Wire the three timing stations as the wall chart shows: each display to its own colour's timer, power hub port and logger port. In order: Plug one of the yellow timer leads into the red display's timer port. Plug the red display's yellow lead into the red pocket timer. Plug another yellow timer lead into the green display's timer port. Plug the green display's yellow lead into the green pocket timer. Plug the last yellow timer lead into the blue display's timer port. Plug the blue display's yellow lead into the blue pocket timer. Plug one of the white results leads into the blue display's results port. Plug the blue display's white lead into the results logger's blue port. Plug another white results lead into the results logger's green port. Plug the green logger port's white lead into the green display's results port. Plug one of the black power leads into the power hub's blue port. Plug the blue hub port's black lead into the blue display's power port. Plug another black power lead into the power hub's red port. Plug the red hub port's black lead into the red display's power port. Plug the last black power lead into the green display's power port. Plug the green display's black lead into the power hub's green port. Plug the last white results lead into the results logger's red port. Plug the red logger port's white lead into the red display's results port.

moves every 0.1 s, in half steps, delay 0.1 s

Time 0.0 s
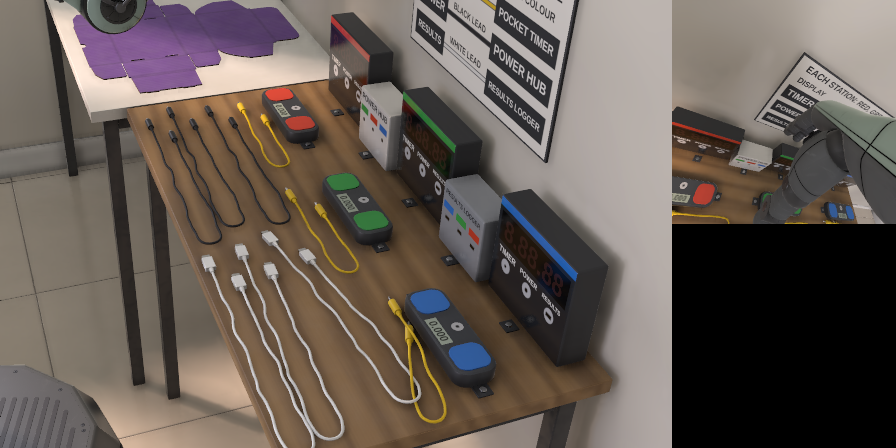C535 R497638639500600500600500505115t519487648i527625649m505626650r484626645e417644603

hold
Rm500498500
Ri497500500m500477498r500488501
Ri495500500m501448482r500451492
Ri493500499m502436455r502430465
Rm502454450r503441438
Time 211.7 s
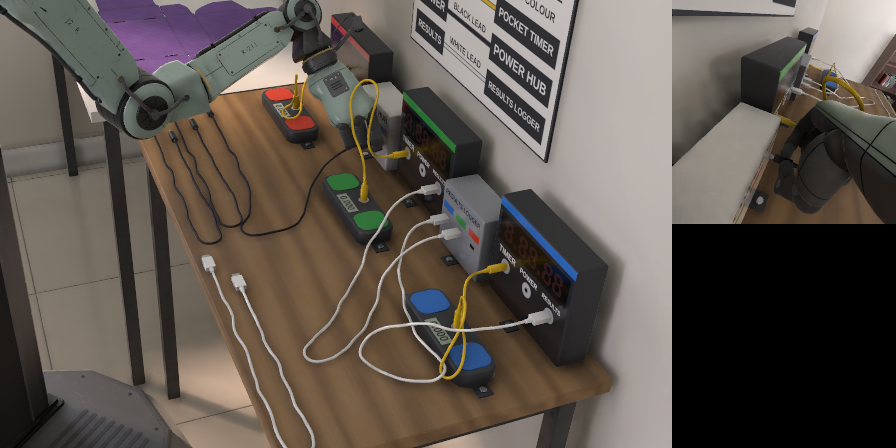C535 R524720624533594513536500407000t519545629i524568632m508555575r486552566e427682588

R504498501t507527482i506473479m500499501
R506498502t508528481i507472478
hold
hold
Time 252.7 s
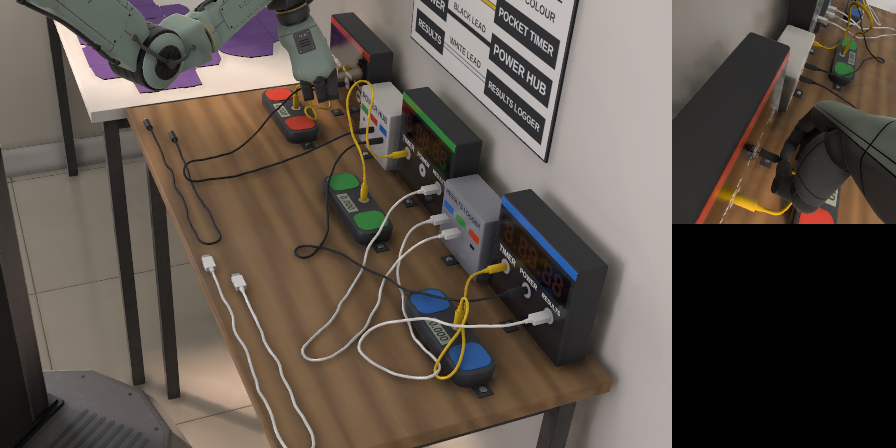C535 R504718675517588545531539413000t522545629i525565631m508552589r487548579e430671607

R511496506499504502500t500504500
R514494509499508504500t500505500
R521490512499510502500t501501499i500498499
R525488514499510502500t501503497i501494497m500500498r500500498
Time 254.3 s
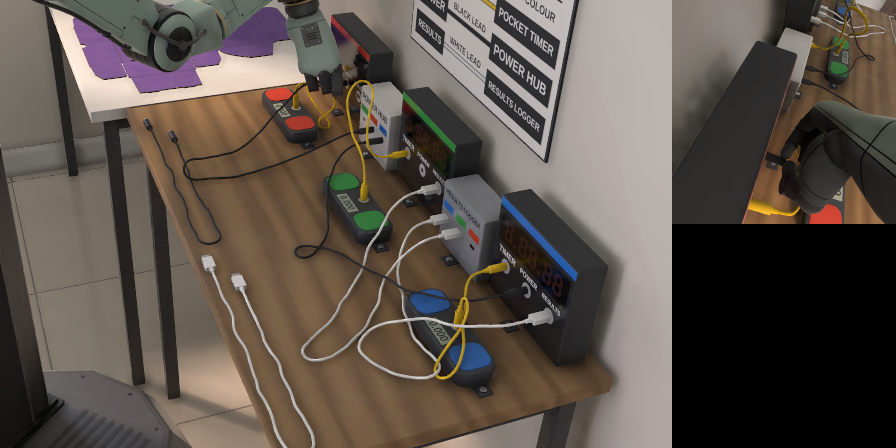C535 R507717676519589543523538411000t515547628i524568633m508553581r487549572e433665611

R489504494501490496500t500498500i500502500r500500501
R488506491501490496500i500502500
R490504492501492498500t503495501i500504499m500500503r500500503
R495504496t505491501i499506499m500498504r500499505
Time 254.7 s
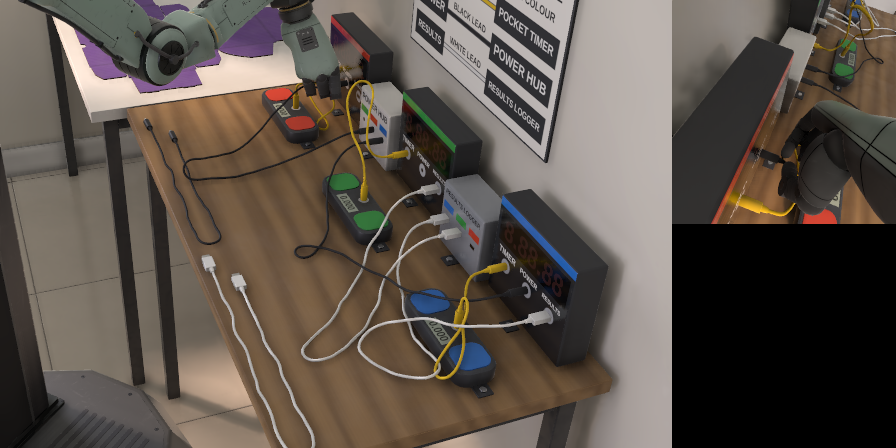C535 R505718675517588545531538413000t516544628i524571632m508553582r487549573e430670608

R499504502t506490500i499505498m500500506r500500505
Rt504494500m500500505r500500504
Rt502499500m500500503
Ri500497500m500500502r500500502
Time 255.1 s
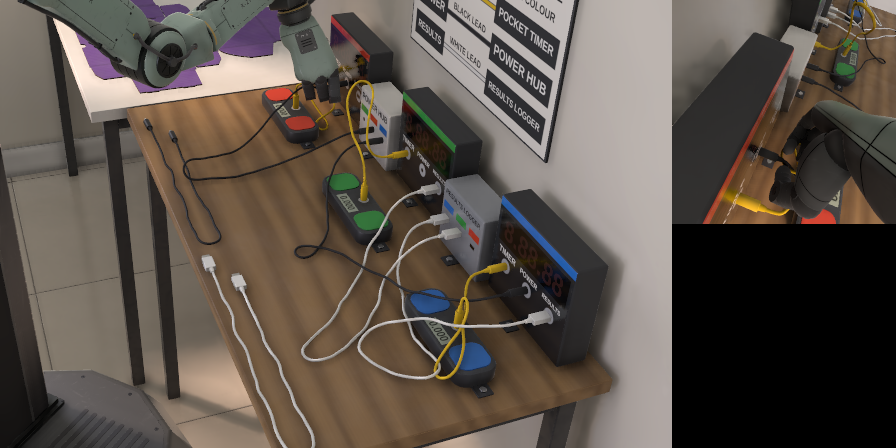C535 R505718675517588545531538413009t521536628i523576631m508552588r487548579e430670608

Rt501504500i501495500
Rt501504500i501495500
Ri501495500
Rt500502500i500495500
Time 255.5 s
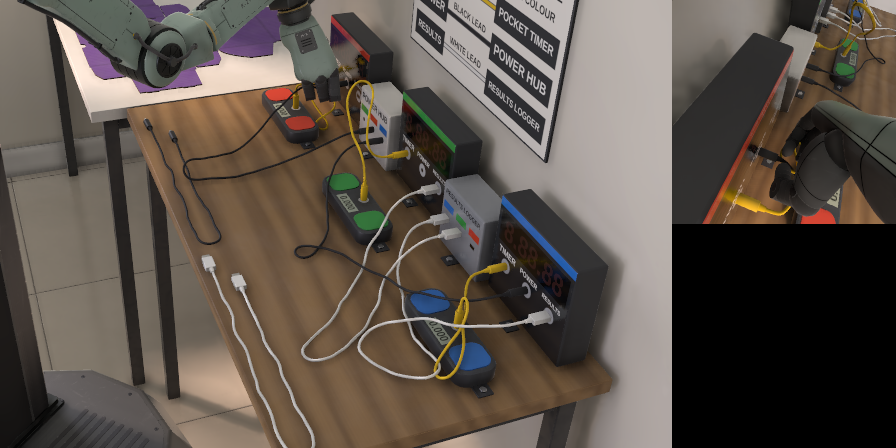C535 R505718675517588545531538413002t522540628i524571631m508552589r487548580e430670608

Ri500495500
Rt500503500i501495500
Rt500504500i501495500
Rt500504500i501495499
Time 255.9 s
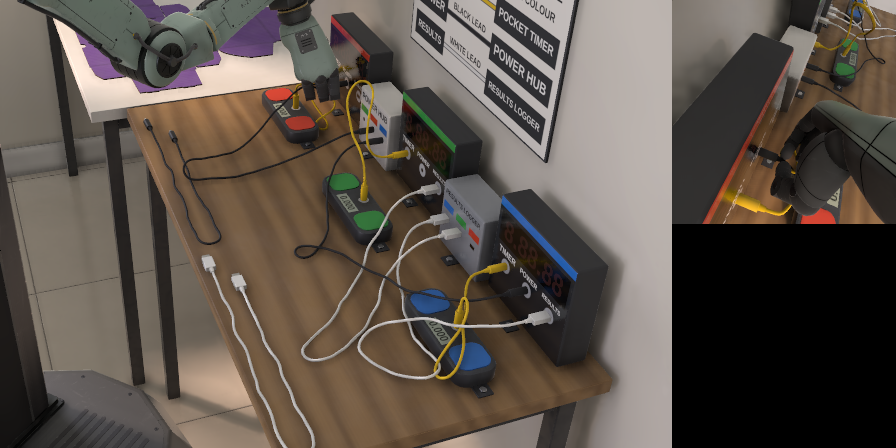C535 R505718675517588545531538413000t522543629i525565631m508552589r487548580e430670608

Rt500504500i500500499
Rt500504500
R505496504500504500500t500500499i500499499
R510494508499506502500t501502498i501494498m500500499r500500499
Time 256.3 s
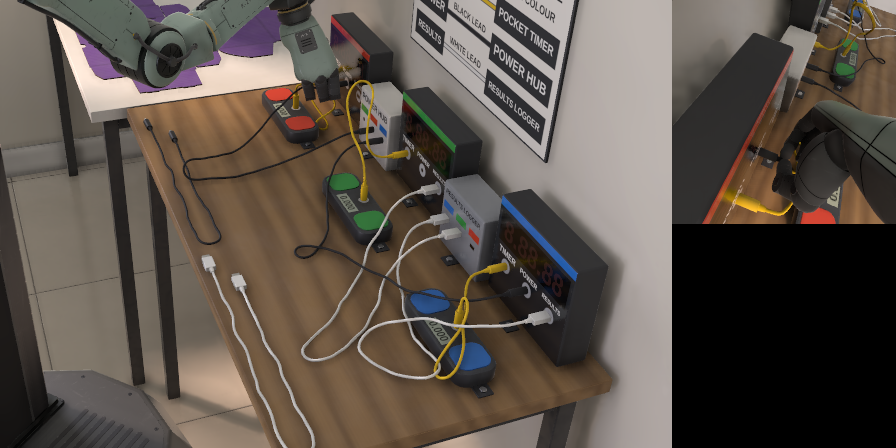C535 R505718675518588544530538412000t522546629i525566631m508552589r487548580e431669608

R513492511499508504500m500500497r500500497
R516488515500510504500t501503499m500500496r500500496
R520488516501510503500i501494497m500500496r500500496
R522490517500506500500t500503498i501492496m500500496r500500497
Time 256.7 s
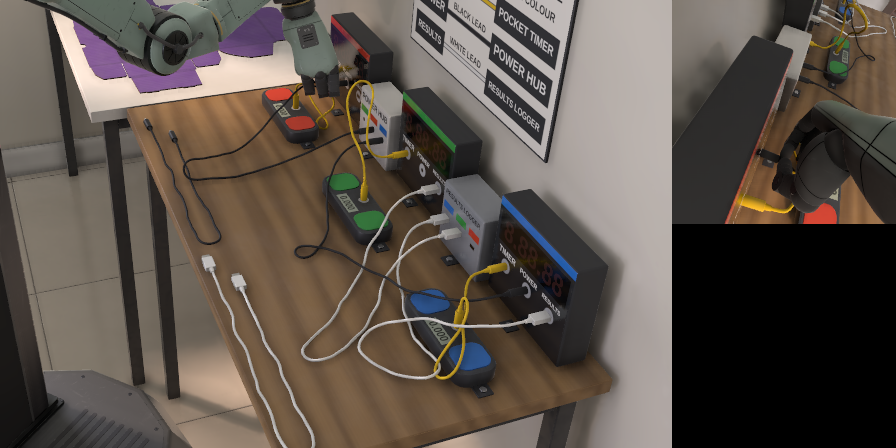C535 R505717676517589542522538410000t523547627i525566632m508552585r487548576e433665612

Rm500500496r500500497
Rt500503498i502490495m500500496r500501497
R523494513i502489495r500501497
Rt500502499i502489494m500501497r500501497
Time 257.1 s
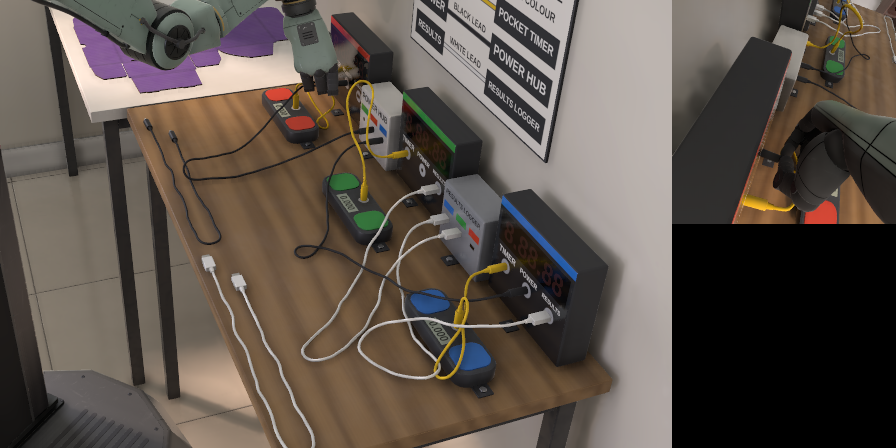C535 R505717676517589541521538410000t523550626i524567632m508552580r487549572e434664612

R521494512
R518496509503496497500t500498501i501494496m500500501r500500501
R511498504504492495500t500490503i500504498m500499506r500499506
R506498496504490495500t500485505i499510499m500500505r500498508
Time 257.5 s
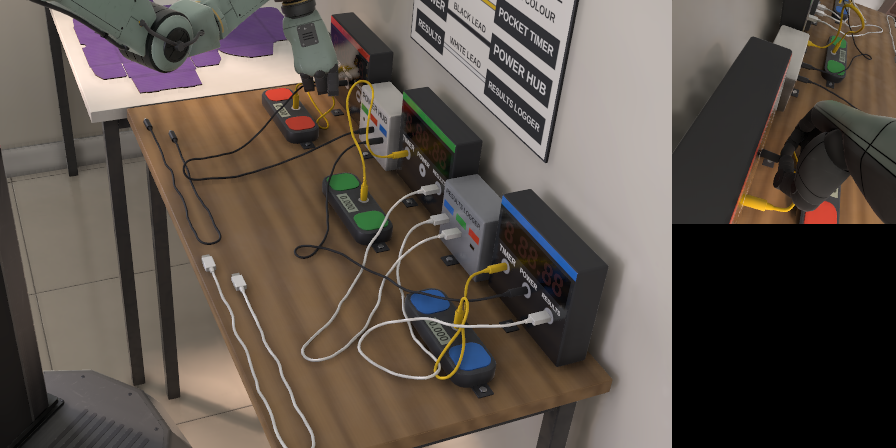C535 R505717676518589543523539411000t523548626i524568631m508552581r487549572e433666611

R499494487502486494500t499496503i500501500m500497506r500499507
R485486473500484496500t500499500i500501500m500499505
R472476460497482497500t500498499i500502500
R470464450495474496500t500495500i499505500
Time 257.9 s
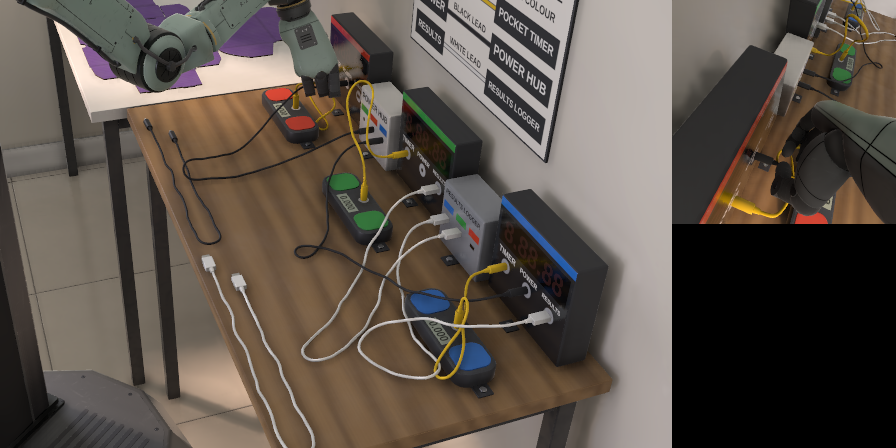C535 R503713671516588545535538414002t523541628i524572630m508551588r487548579e428673604

R468460443493466495500m500501502
R453478444491456490500t500498500m500501501
R431502451489448483500
R415516458490448481500
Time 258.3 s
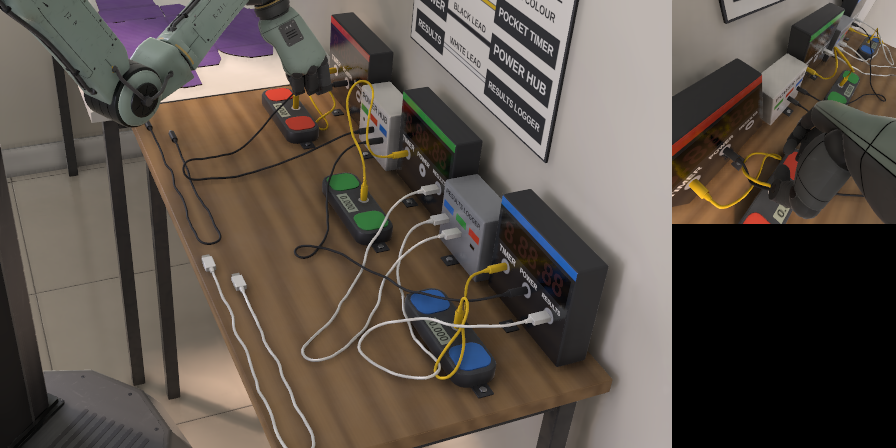C535 R492709659508590543564528429008t522537629i523576631m508552589r487548579e417685591

R411524464494448483500
R412528467497448484500
R408526467499446487500
R403524468499446487500
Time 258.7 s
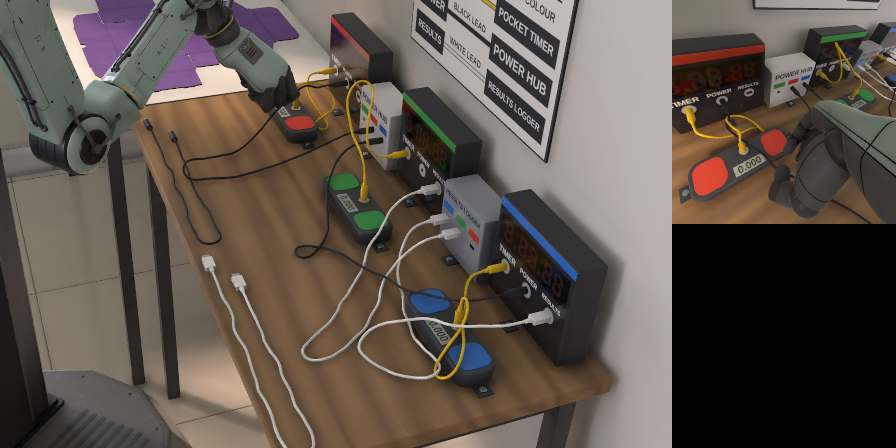C535 R471714652502591542590516459008t522537629i523576631m508552589r487548579e399694570

R401524467500446487500
R401524467502446490500
R401524467504446491500
R403524468504446491500
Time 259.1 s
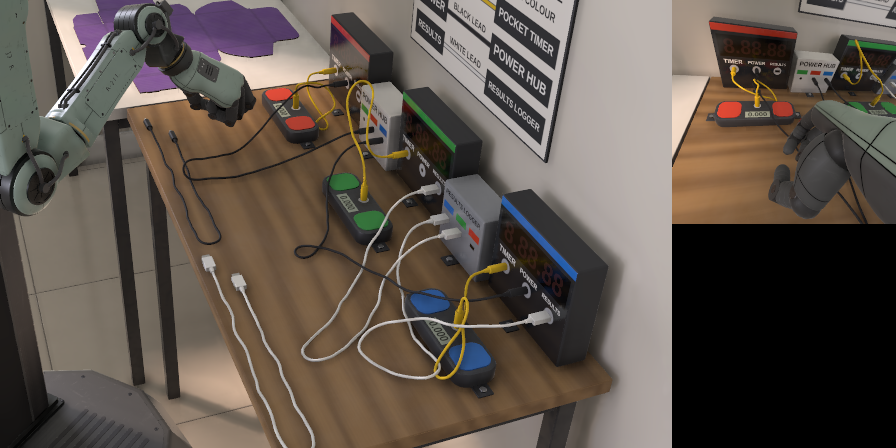C535 R449719644494591541600507499008t522537629i523576631m508552589r487548579e385695545

R411522471505450491500
R422520475507456494500
R443516481506468496500
R464510489505480498500
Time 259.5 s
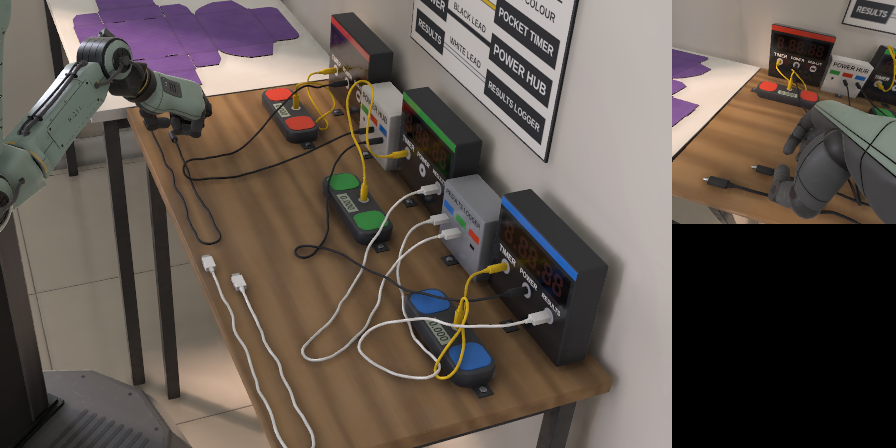C535 R432723639486590541595500531008t522537629i523576631m508552589r487548579e376691526

R481506495503490499500
R494502498500496500500
hold
hold
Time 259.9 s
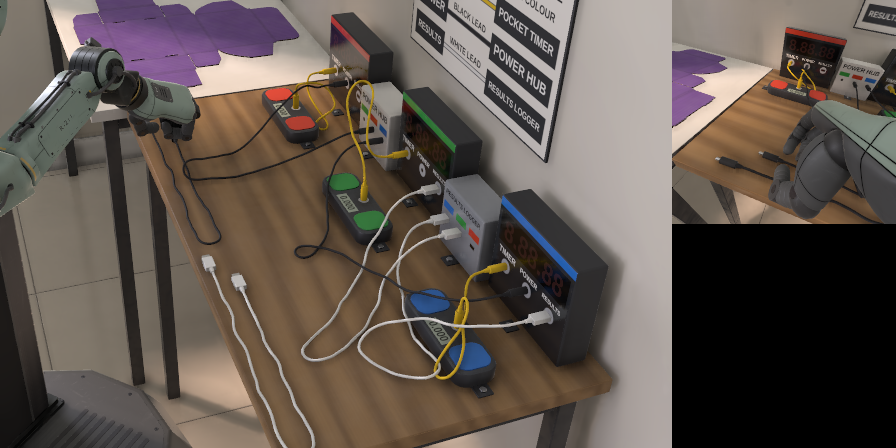C535 R429724638485590541593499536008t522537629i523576631m508552589r487548579e375690523

R504510512
R511522523
R513534528499500502500
R513538528
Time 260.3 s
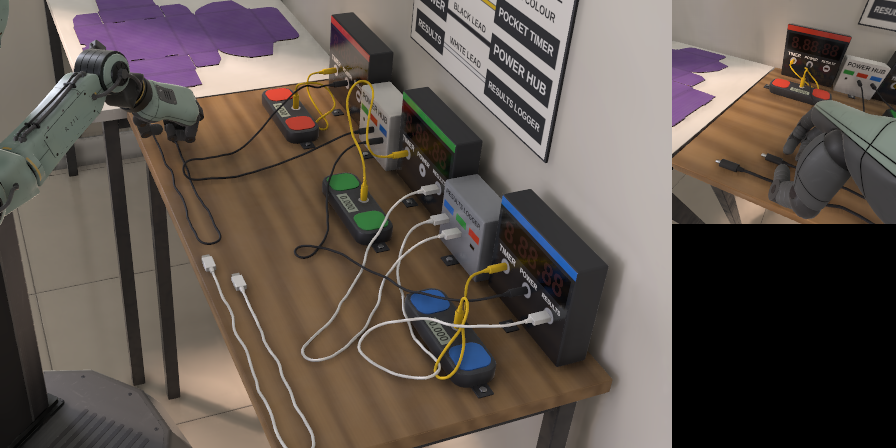C535 R431728642484590540593500536008t522537629i523576631m508552589r487548579e377692527

R508534518
R502526505502500501500
R500514500
hold
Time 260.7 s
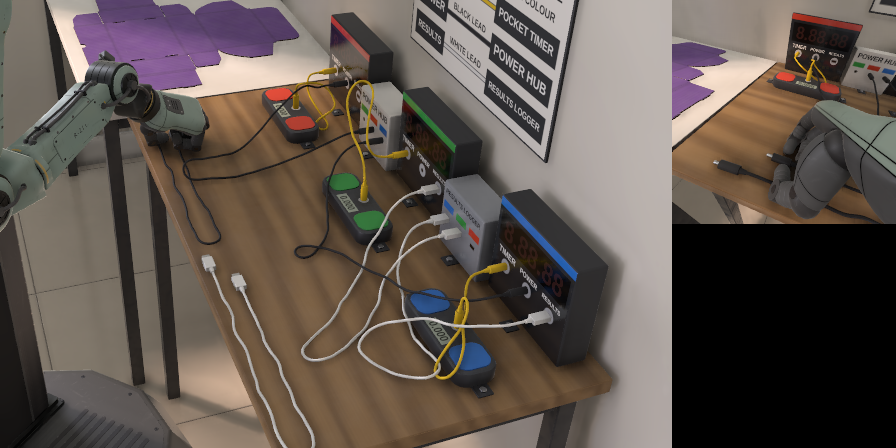C535 R432733645484590541593500536008t523537628i524576630m508552589r487548579e378692529

Rt499503500i500497500
Rt499505500i500495500
hold
R498508499t499503501i500496501
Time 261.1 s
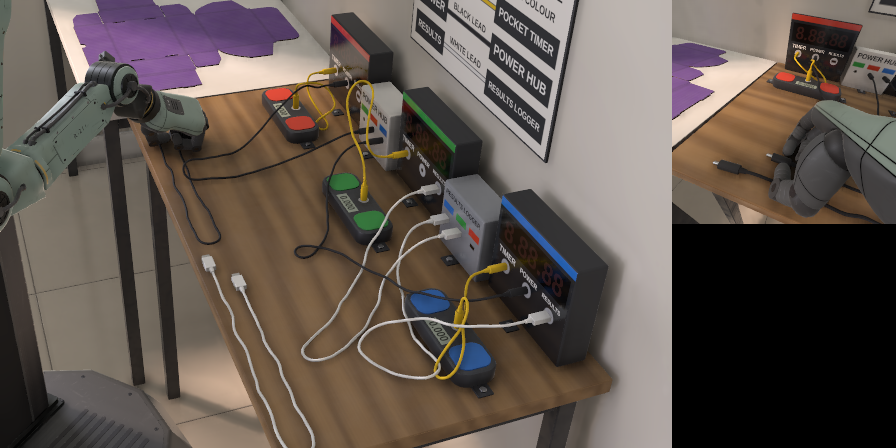C535 R432733645484590541593500536003t523540628i524572630m508552589r487548579e378692529

Ri500496501
Ri500496501
Rt500503500i501495500
Rt499500500i500499500
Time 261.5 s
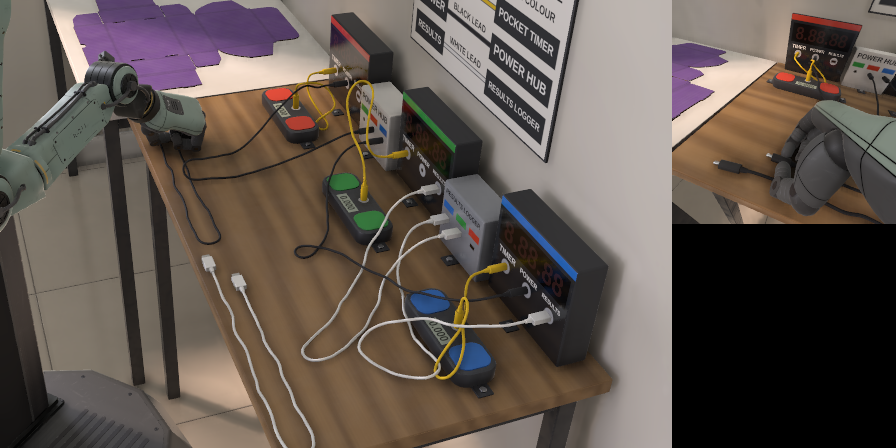C535 R432733645484590541593500536000t523541629i524568631m508552589r487548579e378692529

Rt500503499i501496498m500500499
Rt500507497i501493496m500500496r500500497
Rt501510496i502490495r500500496
Rm500500496
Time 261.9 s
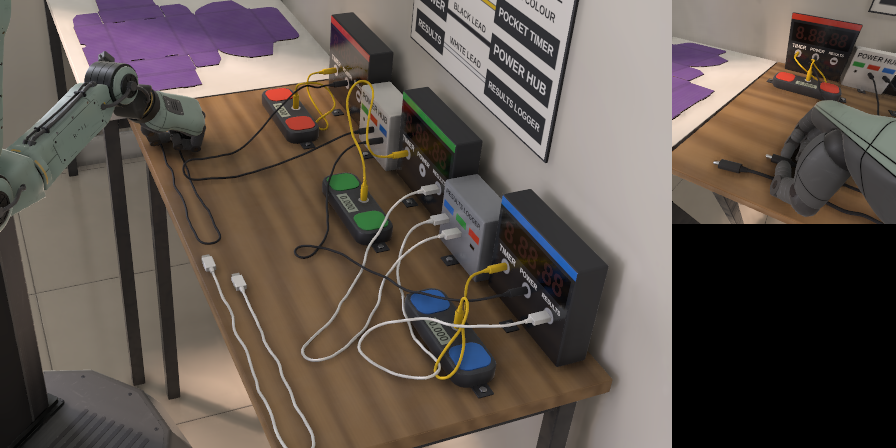C535 R432733645484590541593500536000t523542628i525566630m508552586r487548577e378692529

R500502500m500500496r500500497
R500496500t500510496m500500496r500500497
R500486500i501491495m500500496r500500497
R500476500t500509497i501492496m500500496r500501497
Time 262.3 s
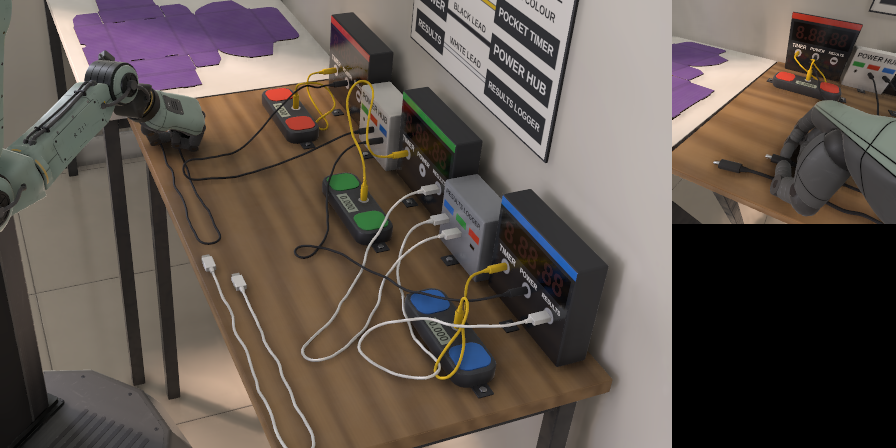C535 R432732645483590541593501536000t523542628i525566630m508552581r487548573e378692529

R500478500t500505498i500495498m500500496r500501497
Ri501496498m500500497r500501497
R500498500t501504498m500501498r500501497
hold
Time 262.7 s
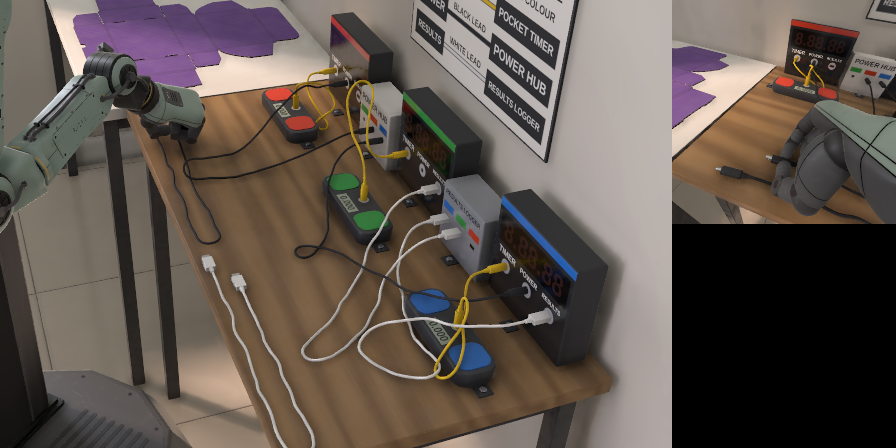C535 R432729645484590541593501536000t522542628i525567631m508553577r487550569e378692530

Rm500502499r499501498
R503490499t501508497i501492496m500501500r499501500
R505472498500502500500t501512494i502488493m500500501
R518460492498508499500t501513494i502487493
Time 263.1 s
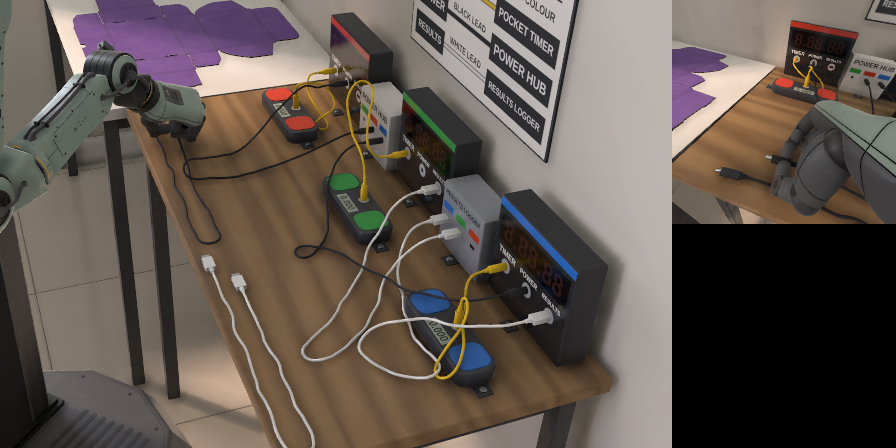C535 R433726644484590541593501536000t522542628i525566630m508554577r486551568e378692530

R540458483499516497500t502514493m500500499r500501500
R564460473500526496500t502515493i503486492
R582462464498534495500r500501499
R592460460496538494500t502518490i504483489
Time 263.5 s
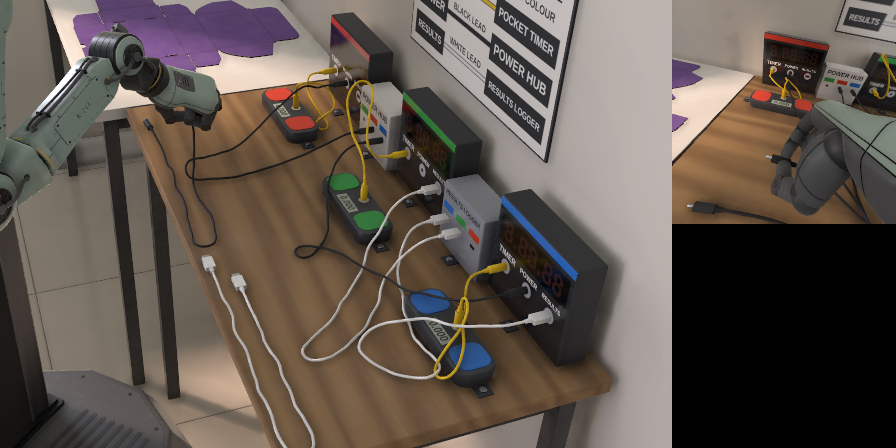C535 R446717639494590543598498518000t522543629i525566631m508554576r486552568e378693535

R595460459496540494500t502520488i504481487
R596460459496542494500t503523486i505478485
R596460459496542494500t504525484i506476483
R596460461494540493500t504528482i506474480
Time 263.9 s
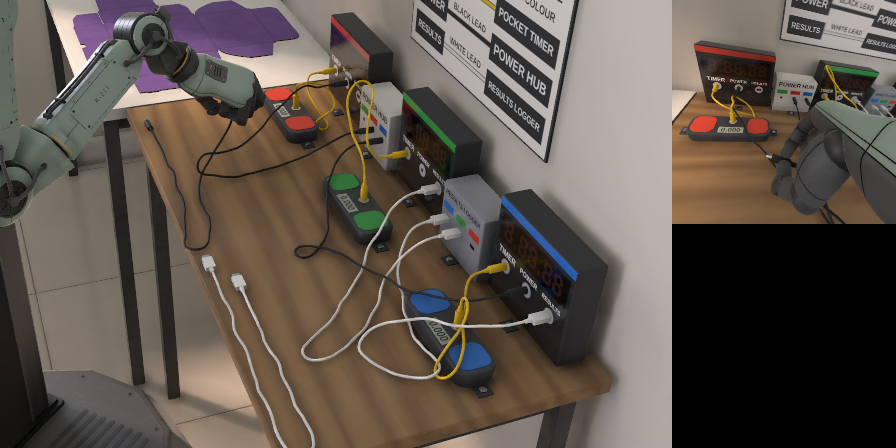C535 R468708629510591540599495487000t523543628i525566631m508554576r486552567e383695545

R598460462494540493500
R598460462493542495500
R596462459493542495500
R598470455494544498500
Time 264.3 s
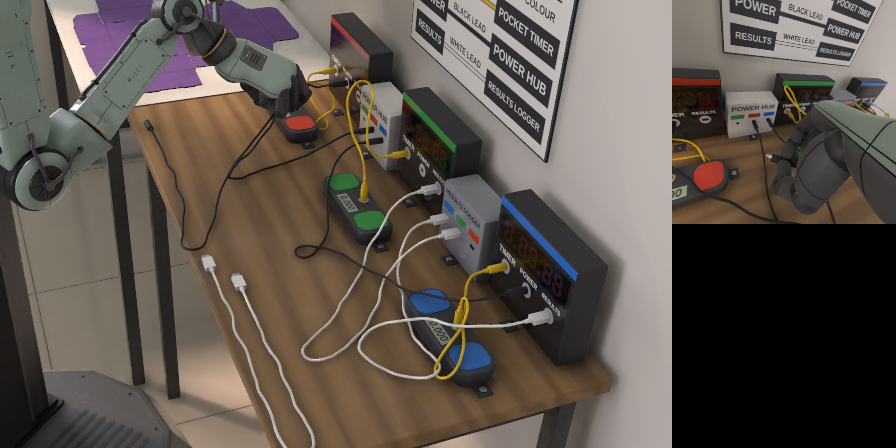C535 R490700620524592532590491458000t523543629i525566631m508554576r486552567e395695559

R598482449497548503500
R596498444499552508500
R590518437504554512500
R585532432508554514500
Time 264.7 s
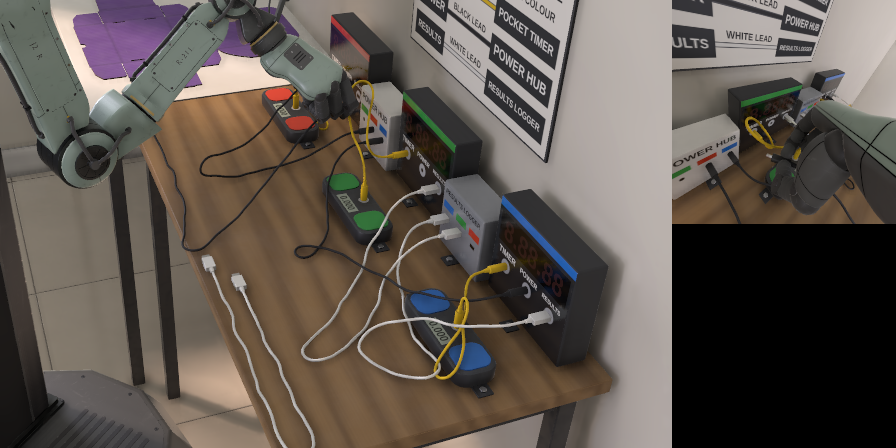C535 R511699607528593522568497427000t523544629i525566631m508554576r486552567e412692570

R582540428511554515500
R573550436512548513500t504529481i506473479
R563562451509538510500
R547564473506526507500
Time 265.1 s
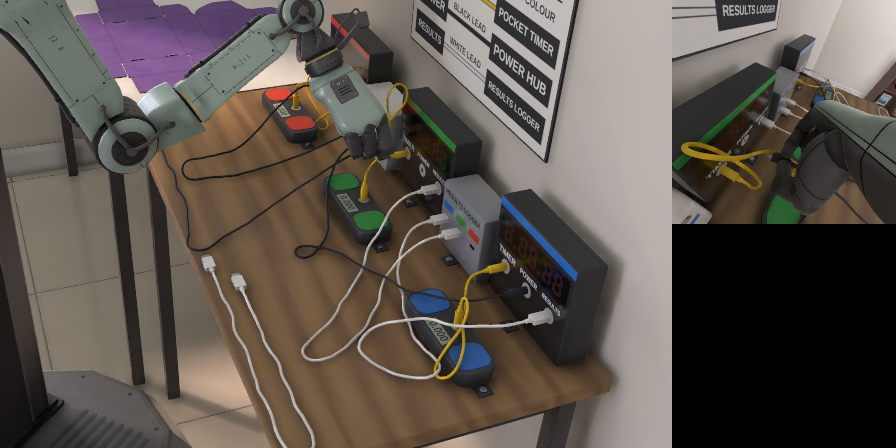C535 R528711593526594521538510408000t523544629i525567631m508554576r486552567e426687572

R527554491
R513536500
R504518501t504527482i506473480
R500506500500502500500t503524485i505476484m500501499r500500499
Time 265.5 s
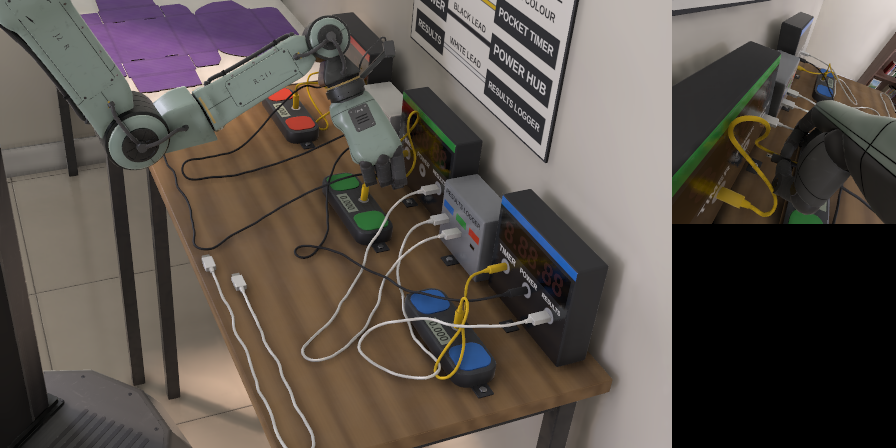C535 R532719592526594521533512406000t523544629i525566631m508554576r486552567e428686572

Rt502520488i504480487m500501497r500501497
Rt502516491i504483490r500501498
Rt502515492i503485491m500500499
Rm500500501r500500501
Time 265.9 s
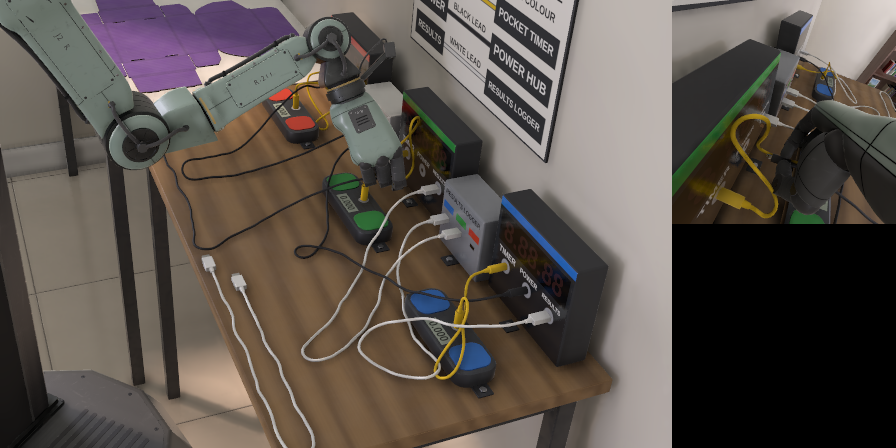C535 R532719592526594521532512406000t522543629i525566632m508555573r486553565e428686572

R507500505501498498500
R522496510501496496500m500499502
R531494514502496494500
R529496513
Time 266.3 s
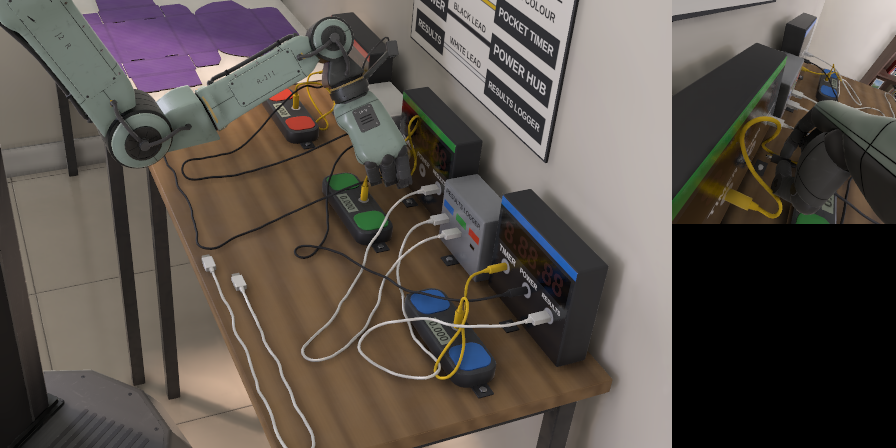C535 R535718594527594522535512407000t522543629i525566632m508554575r486553566e430685573

R524498511
R521498508
R513500505
R507498503t502516491i503483490r500499501
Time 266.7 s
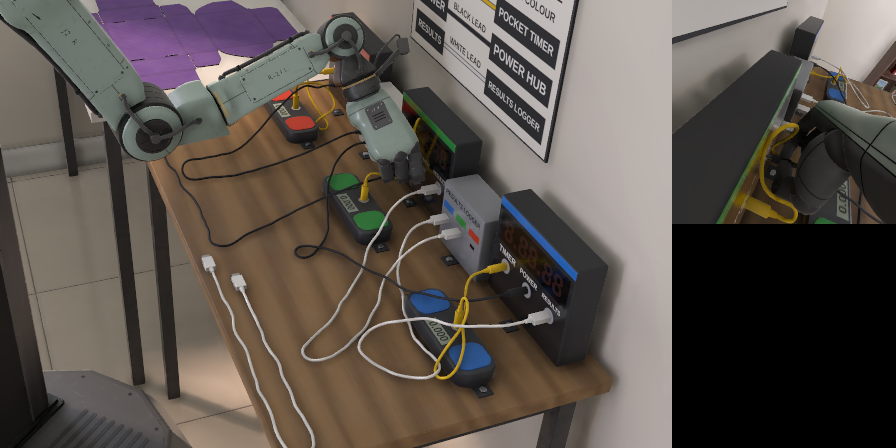C535 R539718595528593523535512407000t522544629i525566632m508554575r486553566e434683574

R505500504t503519490i504481488
Rt503522487i504478485
Rt504524485i505476483
R507500505t505528482i506473480
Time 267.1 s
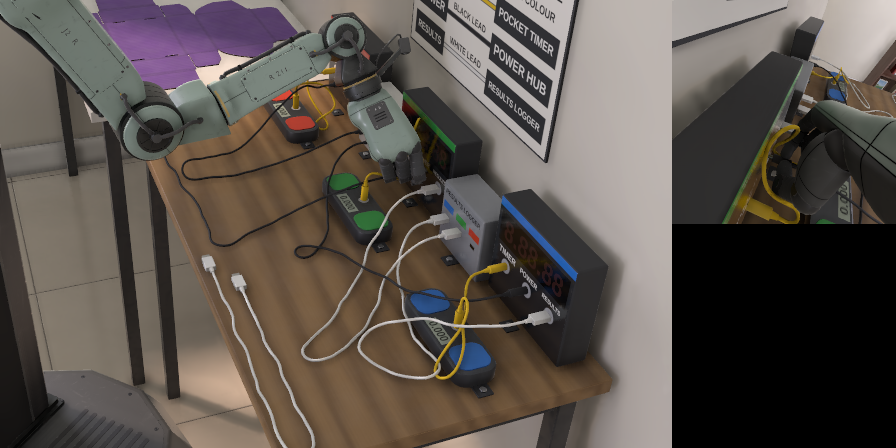C535 R540718595528593523535512407000t522544629i525567632m508554575r486552567e434683574

R510498508500502500500t505529481i506472478
R515496510500504500500
R521498512500504500500
R525498514i507471478
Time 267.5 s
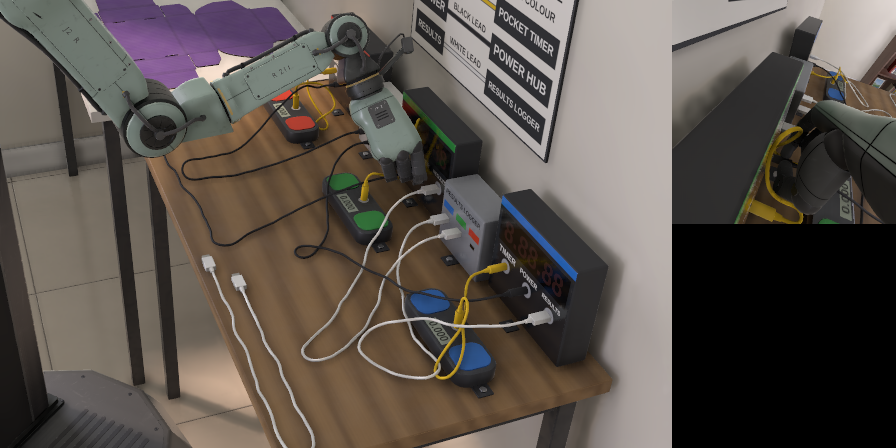C535 R541718596528594522532512406000t519544629i525567632m508554575r486552567e436682576

R525498514501502498500
hold
R518498509
R514498507500498500500t507526483i506474480m500500502r500500501
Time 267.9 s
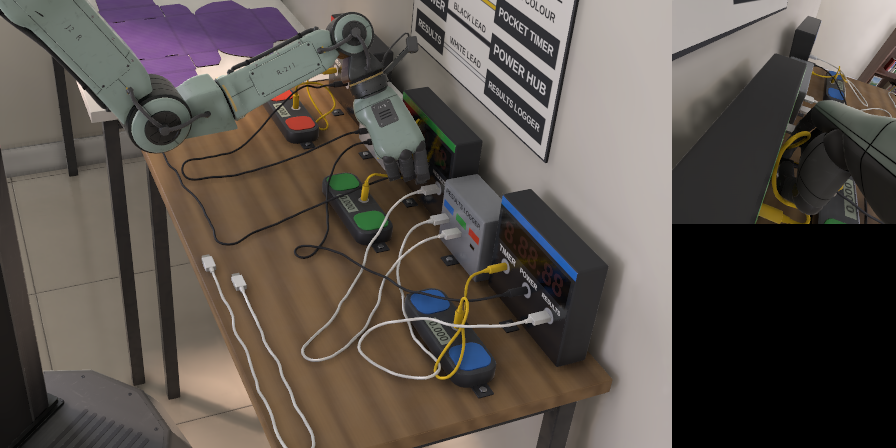C535 R542718596529593521531512406000t519545629i524567632m508554575r486552567e437681576

R509498505500496500500t505513492i503487489m500499506r501498505
R499496502500494500500t504497499i500504497m500499507r501497509
R490492498501494498500t503490501i498511498m500498510r500500508
R481486493t502489502i497511500m500499509r500499507
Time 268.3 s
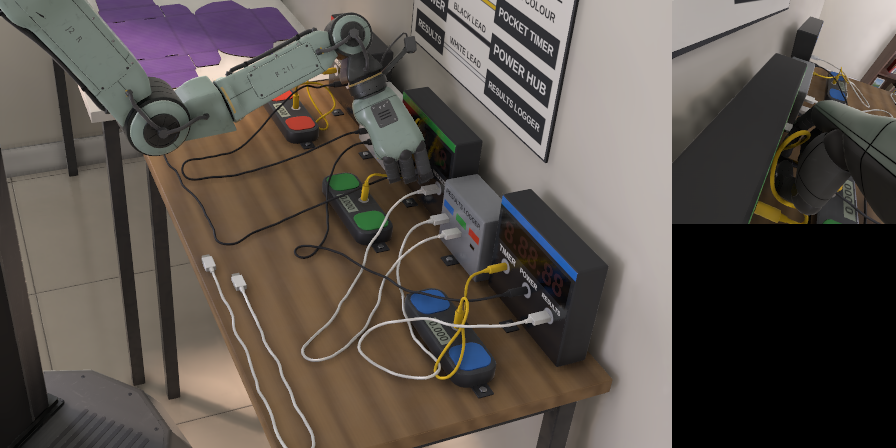C535 R541717596529593522534512407001t522542628i525571630m508552583r487549575e435682575

R473486488500496500500t501490501i497510501m500500506
R477490487i499503500r500499503
R488496493t500500499i500499500
hold
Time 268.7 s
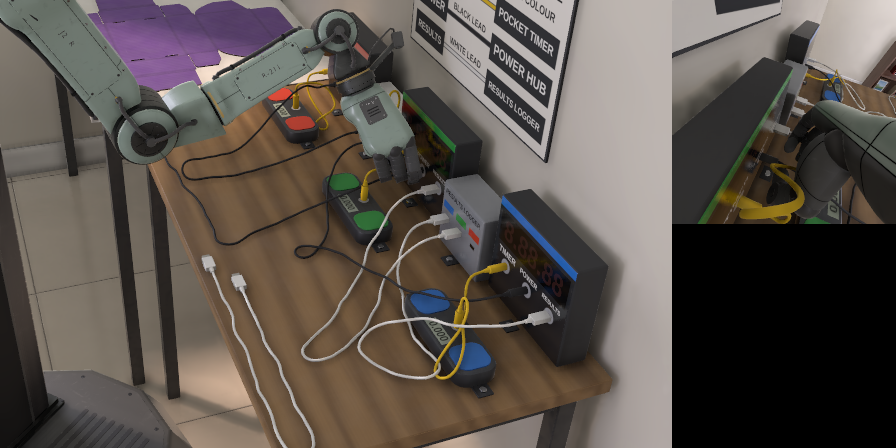C535 R537715594529593523535512407014t523533629i523579630m508552589r487549580e431685573

Rt499502500
Rt500501500
hold
R497492501497498501500
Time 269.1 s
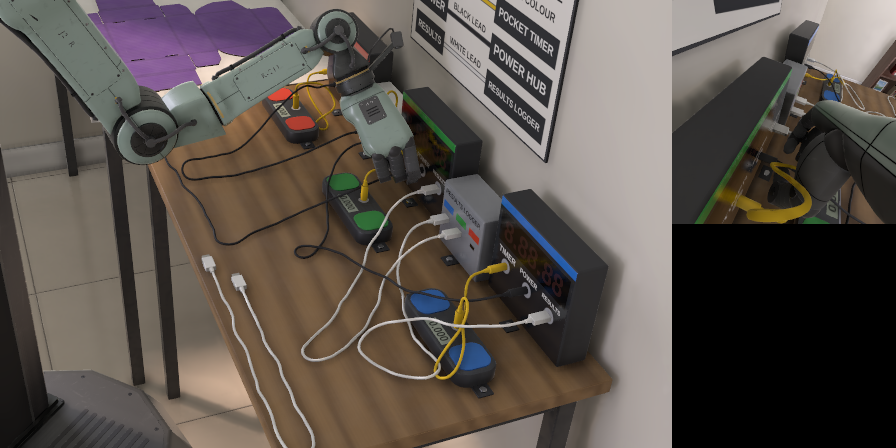C535 R537715594528593523535512407011t522535629i523578631m508552589r486549580e431685573

R490476505493494502500t500502499i501496499m500500499r500500499
R479456509489486500500t500501500i500499500m499500500r500499500
R465436515485476501500t500502499i500498499r500500499
R445432520484468503500t500500501i500501500m500500501r500500501
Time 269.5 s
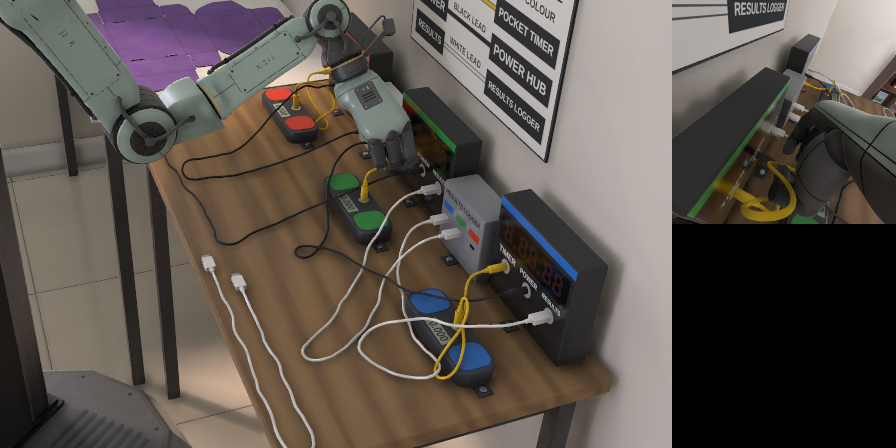C535 R532705596526595518545505411009t523536628i524576630m508552589r486548580e430685574

R425444530485462501500
R409468537490458498500
R402496540497458497500
R401516542501458496500r500500499
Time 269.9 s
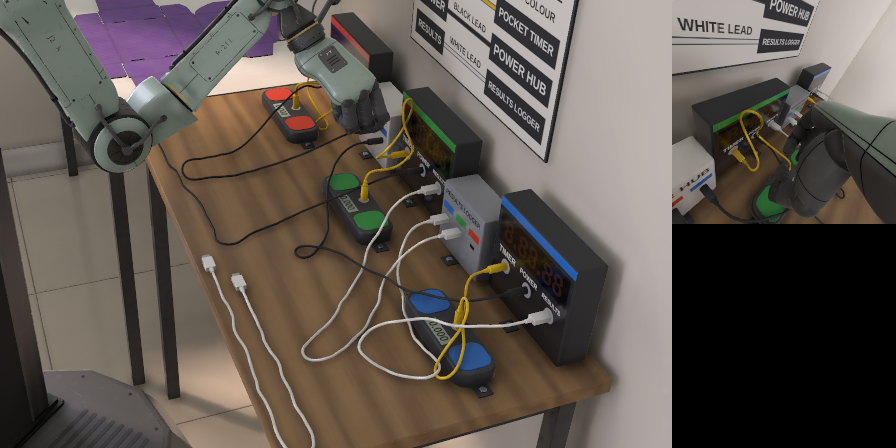C535 R513698604522596518570497429009t522536629i524577630m508552590r486549580e416691571

R401526542503458497500
R403530543505460498500
R403530543506460500500t500500499
R401530542506460500500
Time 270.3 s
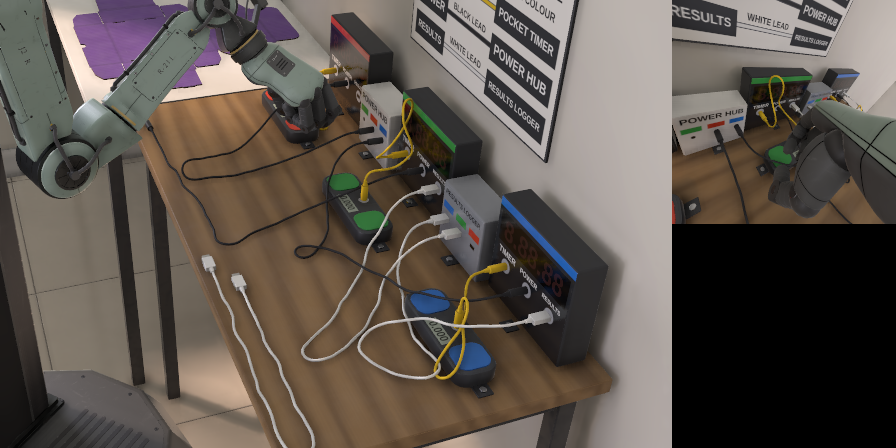C535 R491704613517595526588497453009t522536629i524577630m508552590r486549579e397695560

R401530542506460500500
R403528543508458501500
R403528543508458501500
R402530545507460503500
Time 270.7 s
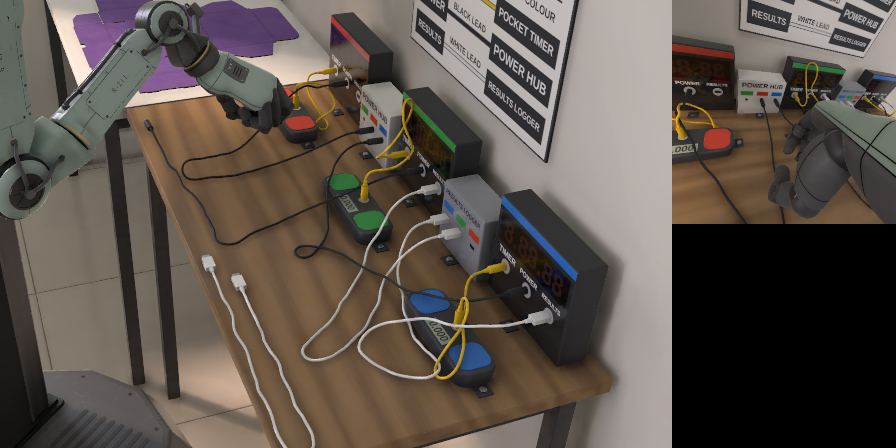C535 R469710623509594534598497483009t522536628i524577630m508552590r486549579e383695546

R402530545507460503500
R402530545507458503500
R402530545507458503500
R402530545507460503500
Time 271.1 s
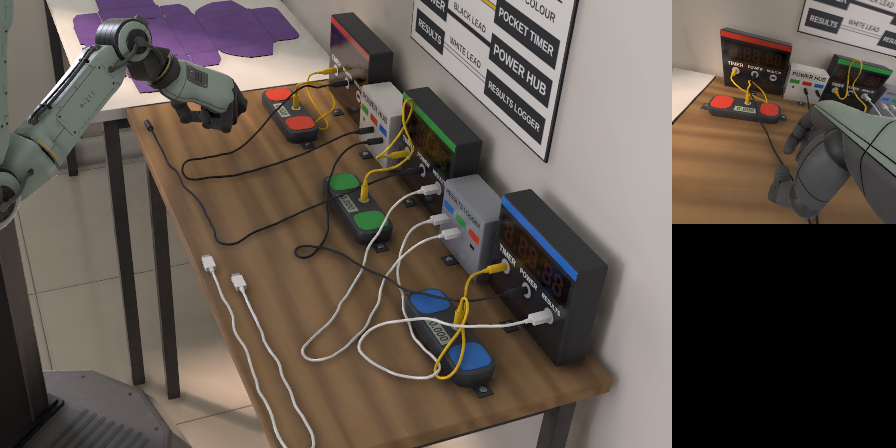C535 R447716633497593538599498513009t522536628i524577630m508552590r486549579e377693533

R404530545507460505500
R407528542507460505500
R412526540505464504500
R428522533504470506500
